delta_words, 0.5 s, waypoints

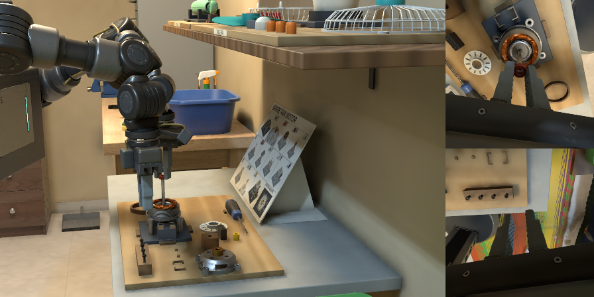R -160 377 1170, 0 100 0, 36 0 -93, 18. L -152 390 1437, 0 100 0, -89 0 45, 17. Base. Camera 558, 0 22 97, 100 1 0

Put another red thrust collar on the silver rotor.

R right 0 tipaway 0 L down 13 tipaway 0 close 9 B500500500
